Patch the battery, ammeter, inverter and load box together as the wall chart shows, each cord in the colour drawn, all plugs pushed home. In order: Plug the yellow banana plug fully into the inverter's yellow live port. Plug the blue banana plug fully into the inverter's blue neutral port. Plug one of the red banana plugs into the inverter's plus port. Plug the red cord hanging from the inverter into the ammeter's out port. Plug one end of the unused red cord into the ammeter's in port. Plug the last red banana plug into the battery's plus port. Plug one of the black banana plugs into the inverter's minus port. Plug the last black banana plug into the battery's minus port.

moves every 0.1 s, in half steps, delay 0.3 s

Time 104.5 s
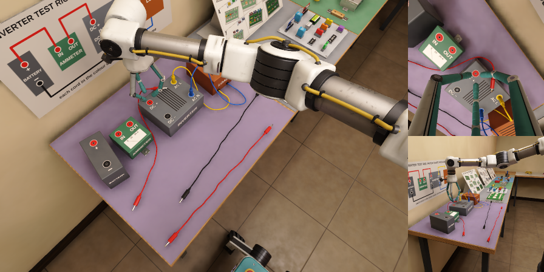C563 R460678379500600499540500592025t500481699i516510699m483509699e542600337

hold
hold
hold
hold
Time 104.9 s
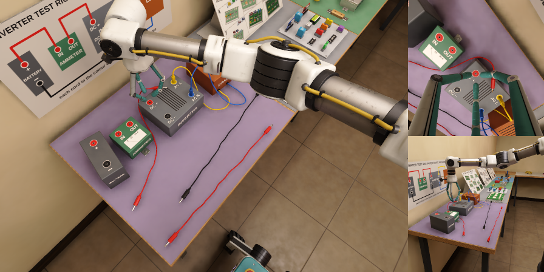C563 R460678379500600499540500592025t500481699i516510699m483509699e542600337

hold
hold
hold
hold
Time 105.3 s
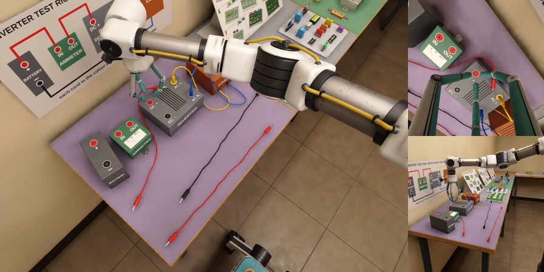C563 R460678379500600499540500592025t500481699i516510699m483509699e542600337

hold
hold
R516486512502490500500
R532478527502476502500e526486526
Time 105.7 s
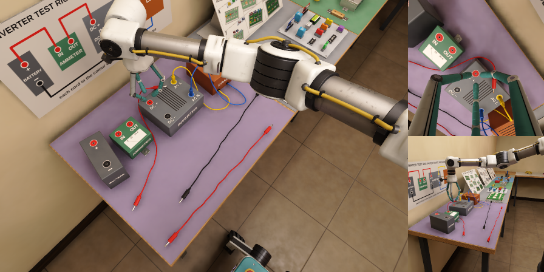C563 R460678379500600499540500592025t500481699i516510699m483509699e542600337

R549472545502462502500
R556474552500454500500
R549480545500460500500
R538484535500474500500
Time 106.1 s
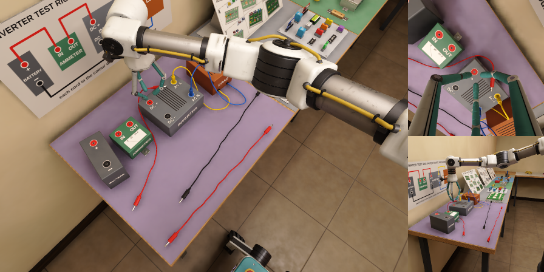C563 R463676383500600500533500595025t500481699i516510699m483509699e547599341

R523490521500486500500
R514492510
hold
hold
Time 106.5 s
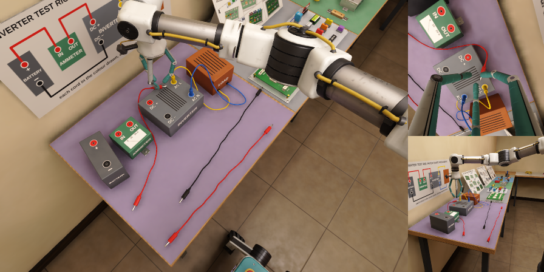C563 R470673391500600500513500599025t500481699i516510699m483509699e551597344

hold
R487514506500472500500
R470534515500442500500
R464550514500434498500e378466429
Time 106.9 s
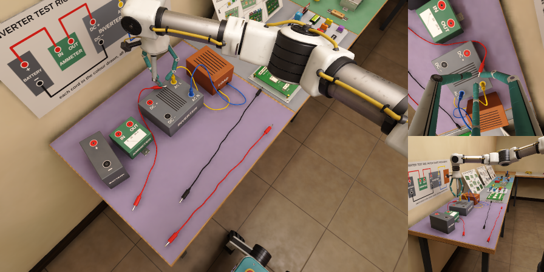C563 R471673392500600500511500599025t500481699i516510699m483509699e552597344

R473546508500446498500e367456411
R487522506504470499500e398462428
R499500506e441476456
R505492503504496501500e479490479
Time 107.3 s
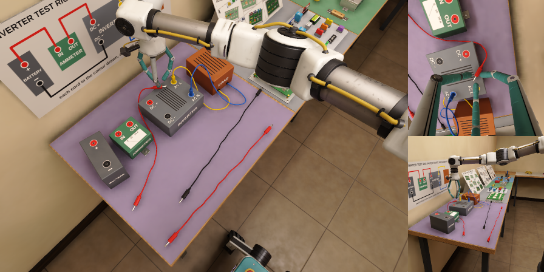C563 R467679394500600499483501599025t500481699i516510699m483509699e536593335

hold
R507496495
hold
R505500493500498502500e526508522
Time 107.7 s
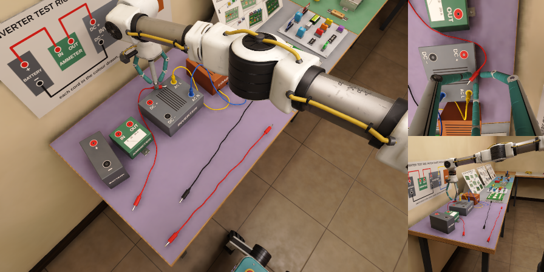C563 R465681395500600500474500597025t500481699i516510699m483509699e528589329

R505506491503496504500e571518554
R508512489505494505500
R510516488
R506516489
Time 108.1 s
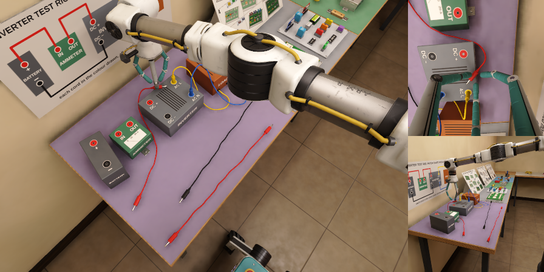C563 R465681396500600501473499596025t500481699i516510699m483509699e532590333

R499512490500498502500
R499510492
hold
hold
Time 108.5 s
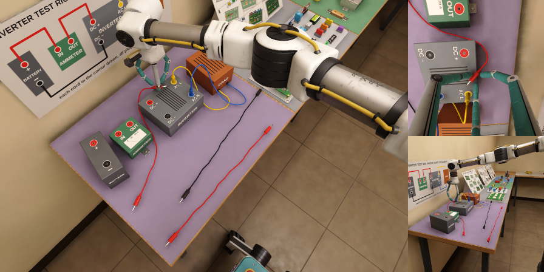C563 R466685395498600502471497596025t500481699i516510699m483509699e540593338

hold
hold
Rt500499500
R503498493
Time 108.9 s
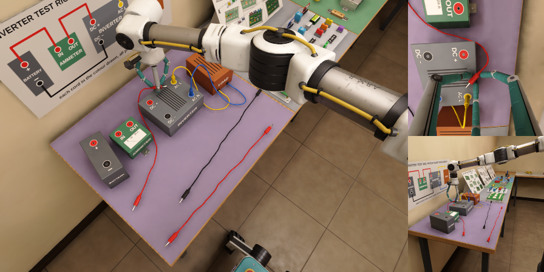C563 R465686395497600502471497596025t500482699i516510699m483509699e539594338

hold
Rt500499501
hold
hold
hold
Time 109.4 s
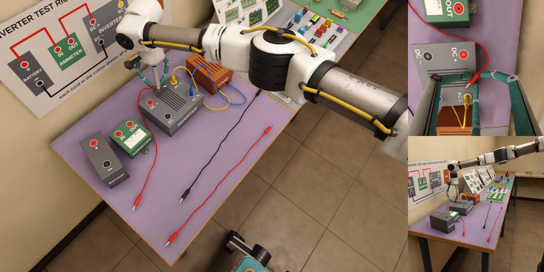C563 R465686395498600502471497596025t500481699i516510699m484509699e539594338

hold
hold
hold
hold
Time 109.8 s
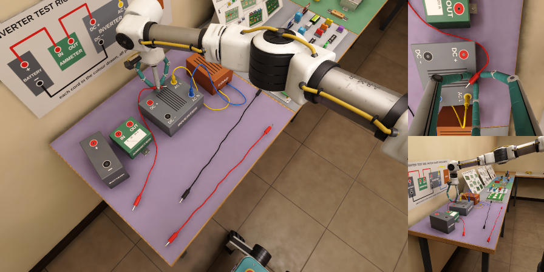C563 R465686395498600502471497596025t500482700i516510699m484509699e539594338

Rt500498500
hold
hold
hold
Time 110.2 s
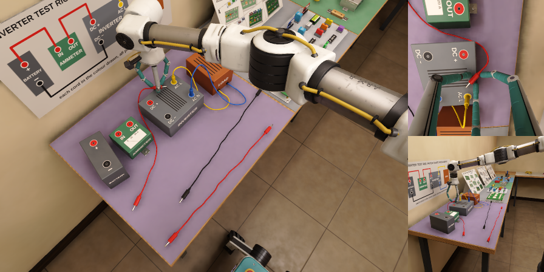C563 R465686395498600502471497596025t500481700i516510699m484509699e539594338

Rt500499501
hold
hold
hold
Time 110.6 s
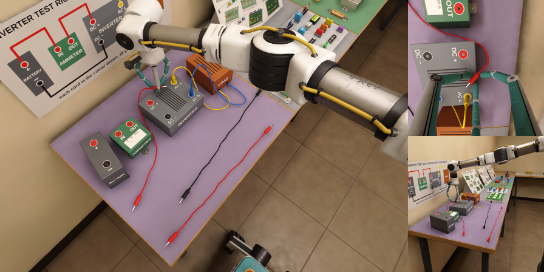C563 R465686395498600502471497596025t500481699i516510699m484509699e539594338

R499498494502500502500
R495498493
hold
hold
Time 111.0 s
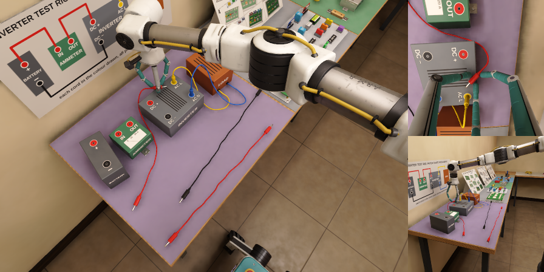C563 R465686395498600502471497596025t500481700i516510699m484509699e540594338

hold
hold
hold
hold
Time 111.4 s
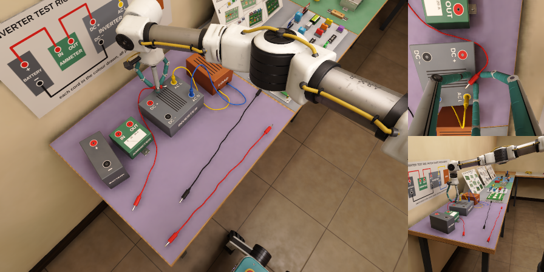C563 R465686395497600503471497596026t500481700i516510699m484509699e540594338

hold
Rt500503500i499499500m502499500
Rt500506500i496498500m504498500
Rm504498500
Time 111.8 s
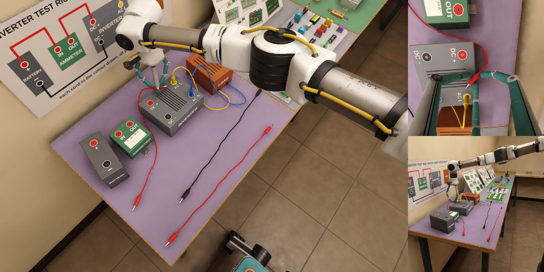C563 R465686395497600503471497596026t500480700i516510699m484509699e539594338

Rt500506499i496498500m504498500
Rt500507499i496497500m504498500
Rt500502499i496497500m504497500
Ri496497500m500499500
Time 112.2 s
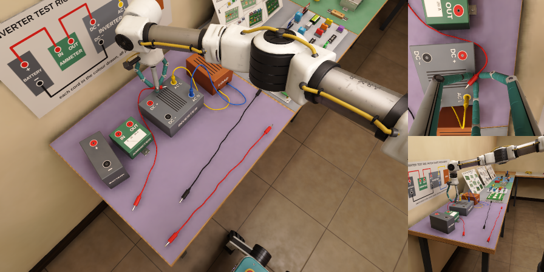C563 R465686394497600503471497596018t500484700i513508699m487507699e539594338

Ri495496500
Rt500501500i495496500
Rt500501500i494496499
Rt500503499i495496497m505497498
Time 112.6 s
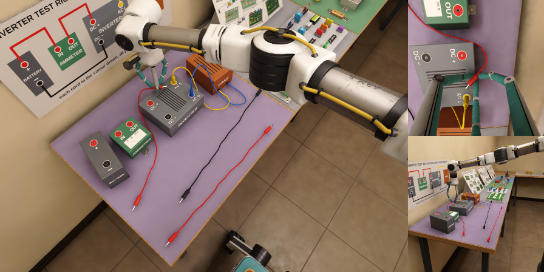C563 R464686395497600503471496596014t500485699i510507700m489507700e539594338

Rt500509497i490493495m511494496
Rt500513496i485490493m515491494
Rt500514495i486489493m512492495
R503496495t500514495m508492496
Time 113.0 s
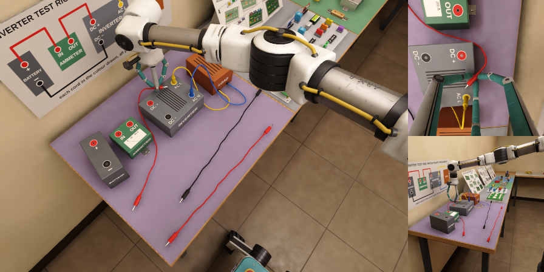C563 R464686395497600503471496596011t500485699i507506700m491506699e540594338

R503488495t500513496i488489494
R503480495i488488494m508491496
R505466493505504507500
R506456489508508515500
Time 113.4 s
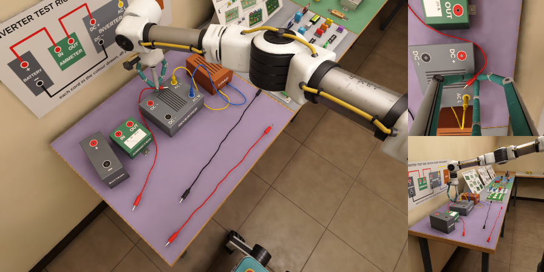C563 R464686395497600503471496596008t500486699i506506699m494505698e540594338

R512454484514512526500i489488494m507491497
R515456480518518536500
R514462474521520545500i489488494m506490497
R515466467522524553500e661524536
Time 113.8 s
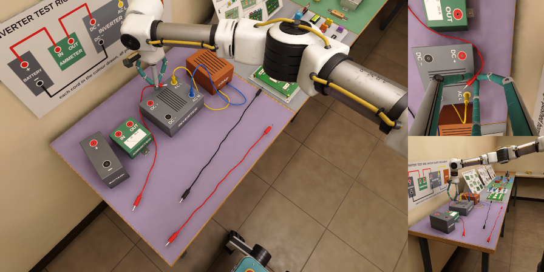C563 R465680394490599507475490596008t500485699i506505699m494505698e553594347

R515468463521524560500
R514472459520526566500
R514478455518524568500t500514495i490488494m505490496
R511482454519522570500
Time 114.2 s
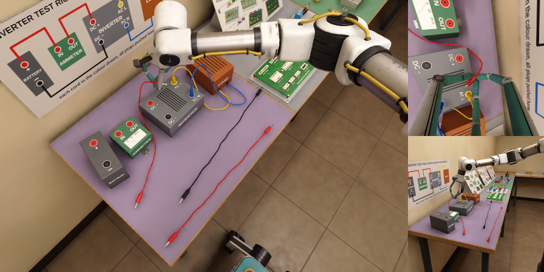C563 R466674392466591523493473596008t500485699i506504699m494504698e580598354

R511486454517520572500
R507492452515518575500m504490497
R505498451515516575500
R499512456512512569500
